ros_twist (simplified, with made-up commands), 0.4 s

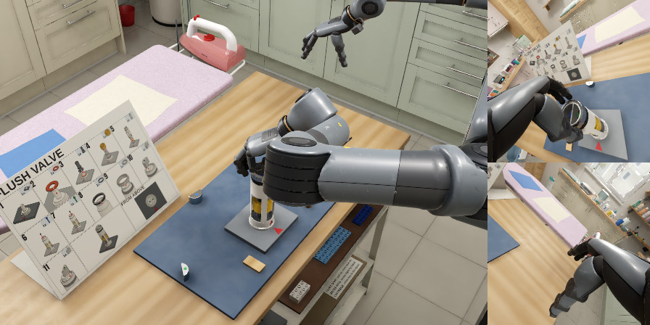R 557 -404 1094, 0 0 -100, 100 0 0, 96, tips 17 -13 122, 29 106 123, 6 107 125, -18 107 121. L 530 66 1061, 0 -1 -100, -92 -39 0, 64, tips 16 -6 124, 27 -86 125, 6 -87 125, -13 -41 62. Base. Camera 143 916 1940, 34 -65 -68, -89 -45 0

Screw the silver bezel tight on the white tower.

right_twist: {linear: {x: 0.000, y: 0.000, z: 0.000}, angular: {x: 0.00, y: 0.00, z: 0.00}}
right_gripper: {position: 0.096}
right_thumb: {thumb_x: 0.000, thumb_y: 0.000, thumb_z: 0.000}
right_index: {index_x: 0.000, index_y: 0.000, index_z: 0.000}
right_middle: {middle_x: 0.000, middle_y: 0.000, middle_z: 0.000}
right_ring: {ring_x: 0.000, ring_y: 0.000, ring_z: 0.000}
left_twist: {linear: {x: -0.001, y: -0.001, z: -0.001}, angular: {x: 0.02, y: -0.01, z: 1.61}}
left_gripper: {position: 0.055}
left_thumb: {thumb_x: 0.000, thumb_y: -0.011, thumb_z: 0.000}
left_index: {index_x: 0.001, index_y: 0.006, index_z: 0.000}
left_middle: {middle_x: 0.000, middle_y: 0.013, middle_z: 0.000}
left_ring: {ring_x: 0.001, ring_y: 0.000, ring_z: 0.006}
cmd_vel: {linear: {x: 0.000, y: 0.000}, angular: {z: 0.000}}
